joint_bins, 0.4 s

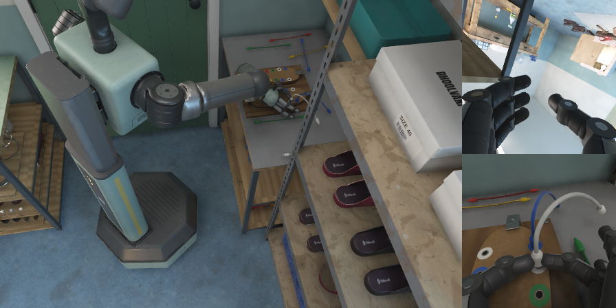R joints 78 18 -122 71 -73 -68 -68, 697 -319 827, 69 -62 -36, -67 -74 -1, 6, tips 0 -14 130, 23 77 145, 0 10 132, -23 77 145. L joints 36 27 -138 67 -68 43 -126, -80 305 652, -99 -9 -6, 11 -95 -30, 22, tips 0 21 145, 23 -19 147, 0 -19 147, -23 -19 147. Torso joints 726. Base. Camera -338 -837 2089, 42 34 -84, 68 -73 4

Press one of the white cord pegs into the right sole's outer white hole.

128 128 129 128 127 128 129 27 128 125 128 128 128 128 128 132 128 128 128 128 128 128 128 128 128 128 128 44 128 128 128 128 128 128 128 128 128 128 128 128 128 128 128 128
